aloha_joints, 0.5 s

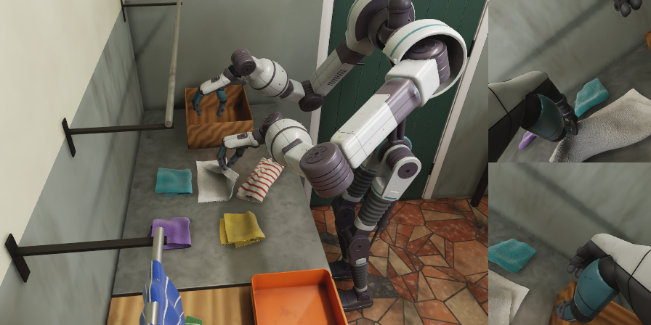R joints 29 21 -16 117 11 -89 23, 670 -188 1024, 14 -1 -99, 99 0 14, 61, tips 21 17 153, 30 98 154, 6 98 155. L joints 74 39 -102 118 2 -80 99, 616 46 922, 34 2 -94, -94 -1 -34, 0, tips 22 -47 155, 30 -67 156, 6 -63 155. Torso joints 566. Base. Camera 666 1351 1913, -7 -79 -60, -100 10 -1
[1.290, 0.674, -1.784, 2.065, 0.033, -1.394, 1.730, 0.00, 0.022, -0.047, 0.155, 0.030, -0.067, 0.156, 0.006, -0.063, 0.155, 0.505, 0.364, -0.278, 2.051, 0.198, -1.547, 0.403, 0.51, 0.021, 0.017, 0.153, 0.030, 0.098, 0.154, 0.006, 0.098, 0.155, 0.566, 0.000, 0.000, 0.000]

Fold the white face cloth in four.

[1.255, 0.656, -1.810, 2.010, -0.057, -1.375, 1.773, 0.00, 0.022, -0.062, 0.151, 0.030, -0.058, 0.153, 0.006, -0.058, 0.153, 0.504, 0.364, -0.278, 2.050, 0.198, -1.547, 0.403, 0.50, 0.022, 0.017, 0.153, 0.030, 0.098, 0.154, 0.006, 0.098, 0.154, 0.566, 0.000, 0.000, 0.000]
